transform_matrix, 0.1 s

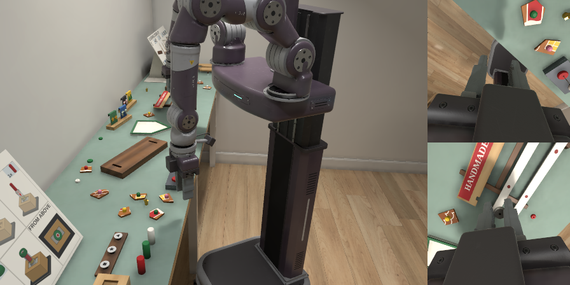R 136 -640 100, 3 -21 -98, -99 -15 1, 19. L 380 199 99, 0 -1 -100, 5 -100 1, 36. Base. Camera 655 983 678, -37 -81 -46, -91 42 1
right matrix: 0.152 -0.988 0.026 0.136 -0.966 -0.154 -0.208 -0.640 0.210 0.007 -0.978 0.100; gripper: 0.019
left matrix: 0.999 0.051 0.002 0.380 0.051 -0.999 -0.005 0.199 0.001 0.005 -1.000 0.099; gripper: 0.036
base: 0.000 0.000 0.000

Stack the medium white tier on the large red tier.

right matrix: 0.282 -0.957 0.064 0.188 -0.937 -0.290 -0.197 -0.597 0.207 -0.005 -0.978 0.104; gripper: 0.000
left matrix: 0.995 0.103 0.004 0.384 0.103 -0.995 0.004 0.216 0.004 -0.004 -1.000 0.090
